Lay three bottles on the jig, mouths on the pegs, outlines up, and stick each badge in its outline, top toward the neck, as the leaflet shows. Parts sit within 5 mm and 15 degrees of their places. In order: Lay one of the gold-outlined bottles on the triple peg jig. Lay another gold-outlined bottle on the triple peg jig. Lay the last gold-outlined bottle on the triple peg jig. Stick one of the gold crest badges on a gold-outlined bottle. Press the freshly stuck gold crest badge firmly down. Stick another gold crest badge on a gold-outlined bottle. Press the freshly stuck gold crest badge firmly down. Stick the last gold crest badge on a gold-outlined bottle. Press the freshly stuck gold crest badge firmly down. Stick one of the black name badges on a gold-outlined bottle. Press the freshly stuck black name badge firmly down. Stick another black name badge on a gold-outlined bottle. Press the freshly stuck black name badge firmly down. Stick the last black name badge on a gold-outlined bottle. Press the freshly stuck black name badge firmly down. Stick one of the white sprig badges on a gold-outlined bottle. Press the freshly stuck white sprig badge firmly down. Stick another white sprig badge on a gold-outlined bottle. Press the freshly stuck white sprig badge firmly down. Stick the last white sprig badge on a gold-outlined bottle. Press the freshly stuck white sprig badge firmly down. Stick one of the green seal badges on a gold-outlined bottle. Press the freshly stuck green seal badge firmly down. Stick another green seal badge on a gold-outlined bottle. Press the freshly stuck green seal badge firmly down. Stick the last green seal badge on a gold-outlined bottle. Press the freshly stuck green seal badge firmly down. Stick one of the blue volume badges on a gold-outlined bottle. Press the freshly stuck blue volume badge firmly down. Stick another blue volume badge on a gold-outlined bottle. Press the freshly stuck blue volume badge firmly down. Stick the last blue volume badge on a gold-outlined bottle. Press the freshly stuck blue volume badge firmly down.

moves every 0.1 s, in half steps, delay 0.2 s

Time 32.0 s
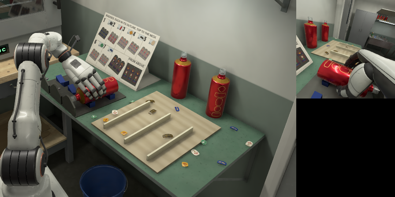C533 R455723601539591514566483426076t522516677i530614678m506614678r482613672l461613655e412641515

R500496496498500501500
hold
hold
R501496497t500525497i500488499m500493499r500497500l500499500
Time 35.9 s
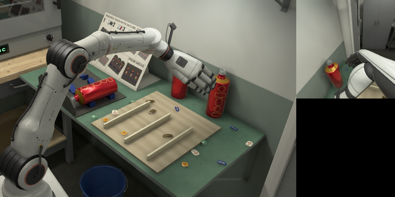C533 R573685577547573550572500431116t521498677i530635678m505635678r482636673l462633653e450626486

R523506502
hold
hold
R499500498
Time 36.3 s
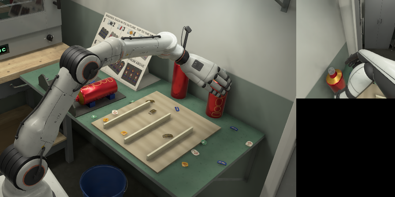C533 R586686577548571552573501431116t521498677i530635678m505635678r482636673l462633653e457631489

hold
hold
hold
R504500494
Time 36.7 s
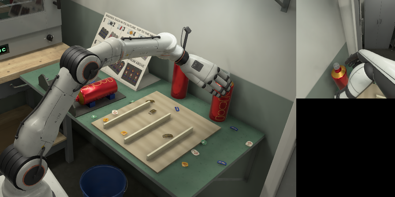C533 R586686577549570552572500431116t521498677i530635678m505635678r482636673l462633653e457631489

R508502489
R521512488
R532522489
R538534500498498501500
